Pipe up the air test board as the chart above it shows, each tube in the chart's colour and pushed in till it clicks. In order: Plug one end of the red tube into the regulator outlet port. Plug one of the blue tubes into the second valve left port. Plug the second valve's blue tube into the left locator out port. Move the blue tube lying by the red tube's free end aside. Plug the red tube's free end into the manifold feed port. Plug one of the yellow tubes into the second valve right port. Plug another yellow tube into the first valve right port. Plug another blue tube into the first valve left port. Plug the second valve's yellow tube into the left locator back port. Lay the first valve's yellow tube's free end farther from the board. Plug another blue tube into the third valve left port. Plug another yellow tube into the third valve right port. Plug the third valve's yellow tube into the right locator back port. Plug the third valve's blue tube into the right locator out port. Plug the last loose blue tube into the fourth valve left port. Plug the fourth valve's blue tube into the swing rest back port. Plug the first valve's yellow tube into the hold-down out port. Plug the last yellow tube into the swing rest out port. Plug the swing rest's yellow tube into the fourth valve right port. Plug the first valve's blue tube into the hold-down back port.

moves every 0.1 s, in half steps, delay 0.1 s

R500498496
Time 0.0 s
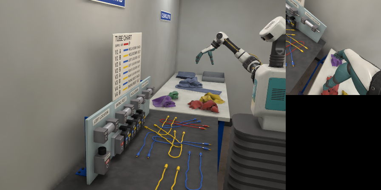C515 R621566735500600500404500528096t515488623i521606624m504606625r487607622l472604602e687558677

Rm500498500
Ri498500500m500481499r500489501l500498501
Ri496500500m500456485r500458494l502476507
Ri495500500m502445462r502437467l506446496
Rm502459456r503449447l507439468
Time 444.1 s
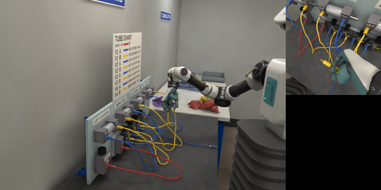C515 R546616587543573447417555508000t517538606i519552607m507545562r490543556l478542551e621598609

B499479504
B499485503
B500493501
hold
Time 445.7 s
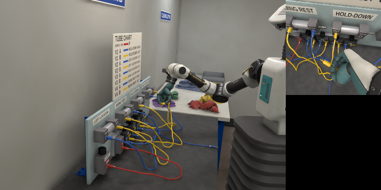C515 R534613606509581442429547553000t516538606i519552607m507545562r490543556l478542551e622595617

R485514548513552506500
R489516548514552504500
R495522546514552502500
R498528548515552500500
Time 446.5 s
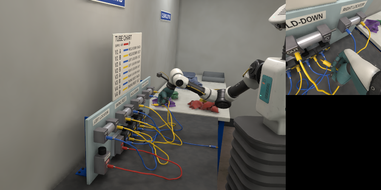C515 R530626627471589465484531594000t516538606i519552608m507545562r490543556l478542551e623606610

R516562538515552496500
R511572534514548493500
R497590525511536494500
R484600517508522497500
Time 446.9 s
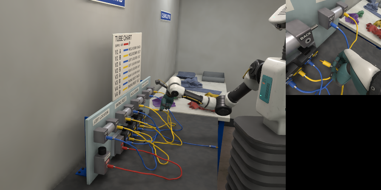C515 R532638635466592482513524596000t516538606i519552608m507545562r490543556l478542551e620613599

R481590509504510500500
R483568503i506477481
R490540498
R495520498
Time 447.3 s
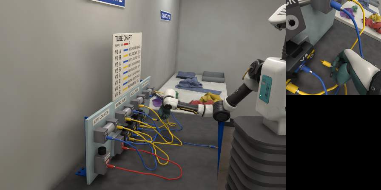C515 R528656637466593487520521596000t516538606i519552608m507545562r490543556l478542551e616616592

R499506497t505522485i505480485
Rt504518489i504483489m500501498r500501499l500501499
Rt503514492i503487492
Rt503513492i503488492m500500499
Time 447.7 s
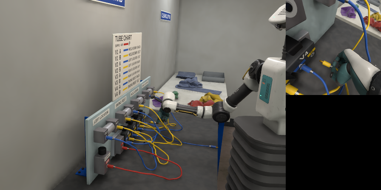C515 R528657637466593487520521596000t516538607i519552608m507545561r490544555l478542550e616617591

Rt503514492i503487491m500500501
Rr500499500l500499500
hold
Rl501499501
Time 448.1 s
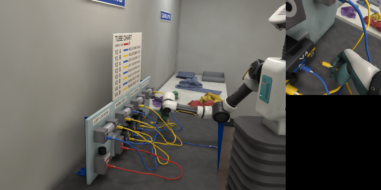C515 R528657637466593487520521596000t516537607i519552609m507546562r490543555l477542550e616617591

Rr500500501
hold
Rt503515491i503486490
hold
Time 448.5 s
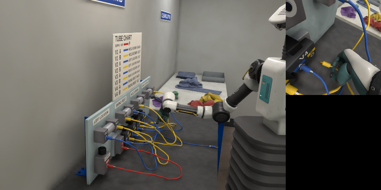C515 R528657637466593487520521596000t516537607i519552609m507546562r490543556l478542551e616617591

hold
Rt503516491
Rt503516490i503485489
Rt503517490
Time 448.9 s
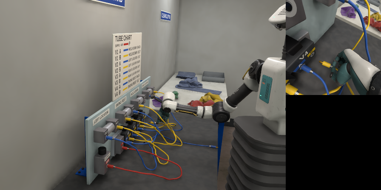C515 R528657637466593487520521596000t516537607i519552609m507546562r490543556l478542551e616617591

hold
Rt503518489i503484488
Rt504518489
Ri504483487
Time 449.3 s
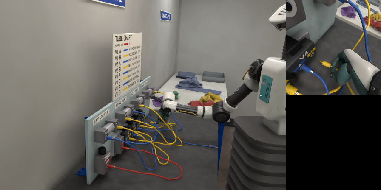C515 R528657637466593487520521596000t516538607i519552609m507546562r490543556l478542551e616617591

Rt504519488
R496496498502506501500
R488498501501514503500t504520487i504482486
R484502502500520504500
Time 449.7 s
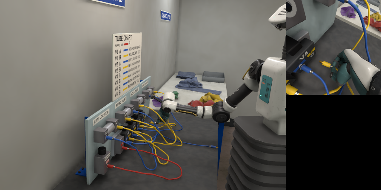C515 R527657637465593489524521595000t516538607i519552609m507546562r490543556l478542551e614616590

R485504504502520505500
R490502502503514503500t504521486i504481485
R495498502502508501500
R499496497500504500500t505522485i505480484
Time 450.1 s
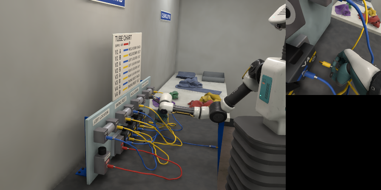C515 R524659638462592493533521592000t516538607i519552609m507546562r490543556l478542551e610616587

R501496498
Ri505479483
Rt505523484
Ri505479482
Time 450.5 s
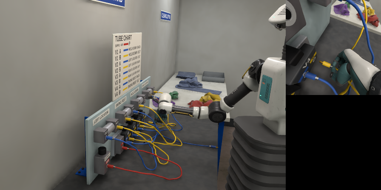C515 R524659638462592493534521592000t516538607i519552609m507546562r490543556l478542551e609615587

Rt505524483
Ri505478482
R498494499t505525482i505478481
R490494502
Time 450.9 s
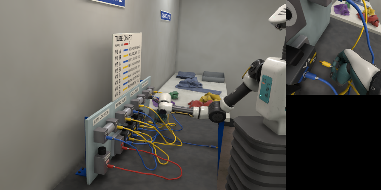C515 R524659638462592493534521592000t516538607i519552609m507546562r490543556l478542551e609615587

R484494502
R486496502
R490496502i505477480
R493496501
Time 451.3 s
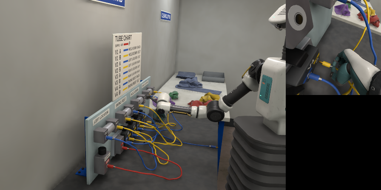C515 R521658639462592493534521592000t516538607i519552609m507546562r490543556l478542551e605614586

R493496501
R491496500t505525481
R491494500i506477479
R491494500
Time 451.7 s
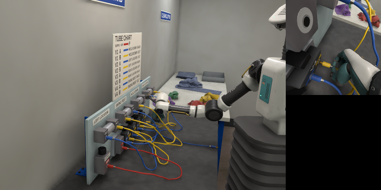C515 R520659639462592493534521592000t516538607i519552609m507546562r490543556l478542551e603613586

R491494500
hold
hold
R491494500
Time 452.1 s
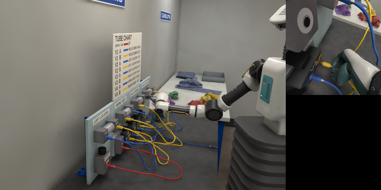C515 R520659639462592493534521592000t516539607i519552608m507546562r490543556l478542551e603612586

hold
hold
R499494497
R506494496
R509494495
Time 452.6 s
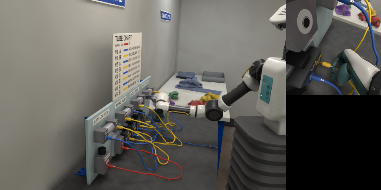C515 R520658639461592493534521592000t516539607i519552608m507546562r490543556l478542551e604613586

R508494497
R505490498
R503492499
R498494499
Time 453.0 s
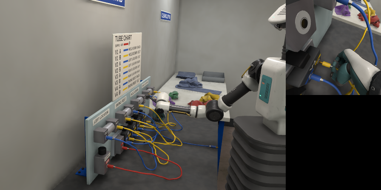C515 R520658639462592493534521592000t516539607i519552608m507546562r490543556l478542551e605613587

R493496501i506477480
R491496500
R493494501
R494494499
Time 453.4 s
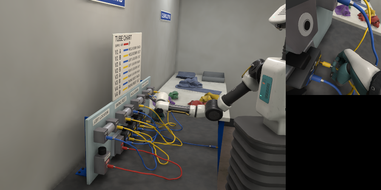C515 R520658640462592493534521592000t516539607i519552609m507546562r490543556l478542551e604613586

hold
R494496499
hold
hold
R499494497
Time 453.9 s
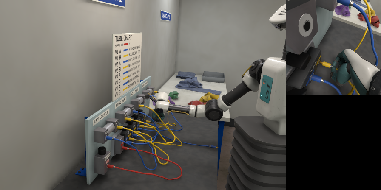C515 R520658640462592493534521592000t516539607i519552609m507546562r490543556l478542551e604612586

R506496496
R508500497
R508506497
R505506498
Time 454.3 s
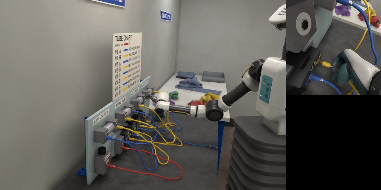C515 R520658639462592493534521592000t516539607i519552609m507546562r490543556l478542551e605613586

R503504499
R497500501
R490496502
R491496500
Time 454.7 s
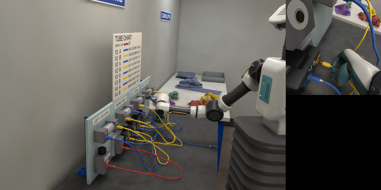C515 R520660640462592493534521592000t516539607i519552609m507546562r490543556l478542551e604613586

R491494500
hold
hold
hold
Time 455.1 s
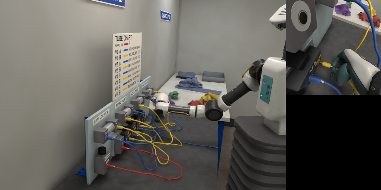C515 R520659640462592493534521592000t516539607i519552609m507546562r490543556l478542551e603612586

hold
hold
hold
hold
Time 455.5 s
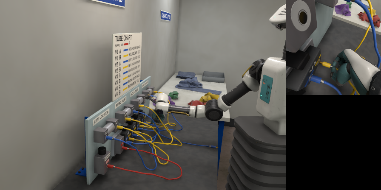C515 R520660640462592493534521592000t516539607i519552609m507546562r490543556l478542551e603612586

R499496497
R504494495
R506492496
R506490496
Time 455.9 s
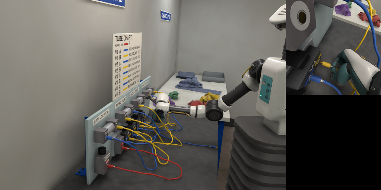C515 R520659640462592493534521592000t516539607i519552609m507546562r490543556l478542551e605613586

R504490495
R502490496
R496492498
R493494501
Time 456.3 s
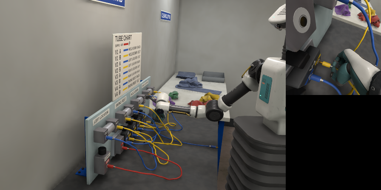C515 R520658640462592493534521592000t516539607i519552609m507546562r490543556l478542551e604613586

R491496500
R491494500
R491494500
hold
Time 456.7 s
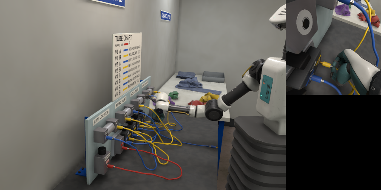C515 R520658640462592493534521592000t516539607i519552609m507546562r490543556l478542551e603612586

hold
R499496497
R504496495
R508500497
R507504499
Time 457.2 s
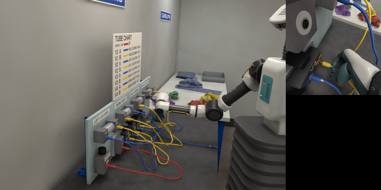C515 R520658639462592493534521592000t516539607i519552609m507546562r490543556l478542551e605613586

R504506500
R503504499
R498500499
R493498501
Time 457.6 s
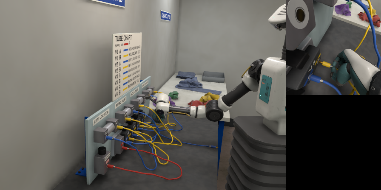C515 R520660640462592493534521592000t516538607i519552609m507546562r490543556l478542551e605613586

R490496502
R491494500
R491494500
hold
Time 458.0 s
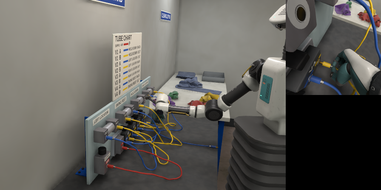C515 R520660640462592493534521592000t516539607i519552609m507546562r490543556l478542551e603612586

hold
hold
R502494496
R511494494
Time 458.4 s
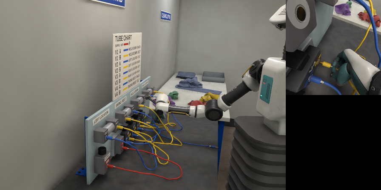C515 R520660640461592493534521592000t516539607i519552609m507546562r490543556l478542551e604613586

R517496492
R519498493
R514496493
hold
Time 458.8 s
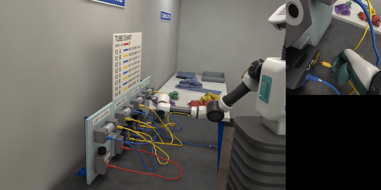C515 R522660639462592493534521592000t516539607i519552609m507546562r490543556l478542551e607615587

hold
R503496499
hold
R503496499
hold
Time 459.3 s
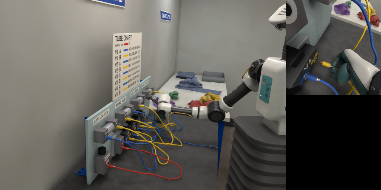C515 R523660639462592493534521592000t516538607i519552609m507546562r490543556l478542551e608615587

R503492497
R507482494
R509478495
R507482494
hold
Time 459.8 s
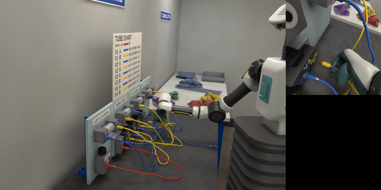C515 R524657639462592493534521592000t516538607i519552609m507546562r490543556l478542551e609615588

R502494496
hold
hold
R492488499
R483484499
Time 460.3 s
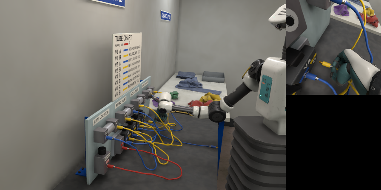C515 R524657638462592493534521592000t516538607i519552609m507546562r490543556l478542551e608615588

R483484499t506526480
R489492500
R493494501
R493496501
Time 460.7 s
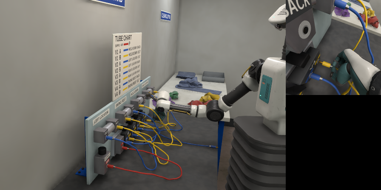C515 R520655639462592493534521592000t516539607i519552609m507546562r490543556l478542551e605613587

R493496501
R494494499
R491494500
hold
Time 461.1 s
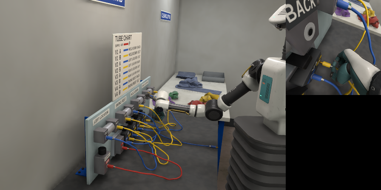C515 R520655639462592493534521592000t516539607i519552609m507546562r490543556l478542551e603612586

R491496500
R491494500501500503500
hold
hold
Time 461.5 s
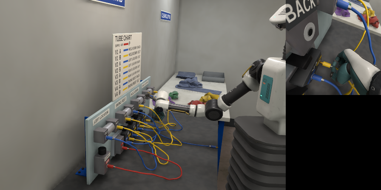C515 R519656639461592494534521592000t516539607i519552609m507546562r490543556l478542551e604612586

R499494497
R506494496
R509498495
R508502497
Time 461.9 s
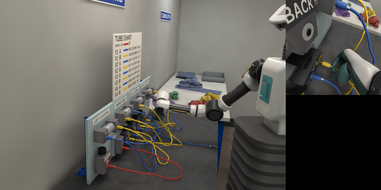C515 R520655639461592494534521592000t516539607i519552609m507546562r490543556l478542551e605613587

R505502498
R503502499
R498498499
R493496501
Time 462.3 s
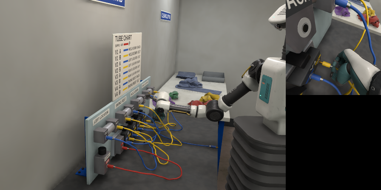C515 R520657639461592494534521592000t516539607i519552609m507546562r490543556l478542551e605613587

R490496502
R493496501
hold
R498494499
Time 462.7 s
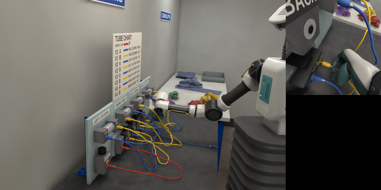C515 R519657639461592494534521592000t516539607i519552609m507546562r490543556l478542551e603612586

hold
hold
R492492499
R485490500
R477490503
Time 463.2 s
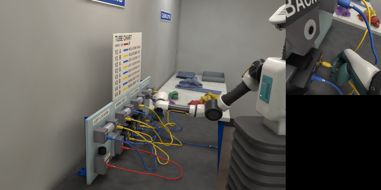C515 R518656640461592494534521592000t516539607i519552609m507546562r490543556l478542551e602612586

R472490505
R471492502
R471494500
R476498500
